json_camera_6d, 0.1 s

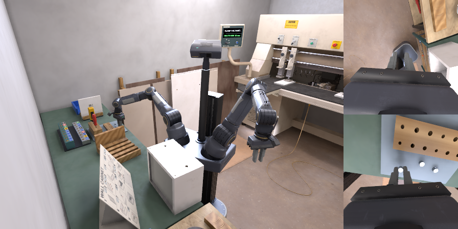R -467 101 1883, 1 90 44, -76 -28 58, 13. L 409 212 994, 1 91 42, -99 7 -12, 20. Base. Camera 946, -1 -90 -43
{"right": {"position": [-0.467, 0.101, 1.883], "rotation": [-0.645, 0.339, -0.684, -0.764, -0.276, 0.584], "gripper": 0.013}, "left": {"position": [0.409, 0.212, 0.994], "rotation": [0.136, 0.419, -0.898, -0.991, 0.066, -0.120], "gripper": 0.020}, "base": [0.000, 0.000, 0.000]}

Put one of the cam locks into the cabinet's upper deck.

{"right": {"position": [-0.474, 0.073, 1.852], "rotation": [-0.645, 0.315, -0.696, -0.764, -0.279, 0.582], "gripper": 0.000}, "left": {"position": [0.409, 0.213, 0.994], "rotation": [0.136, 0.420, -0.897, -0.991, 0.065, -0.120], "gripper": 0.020}, "base": [0.000, 0.000, 0.000]}
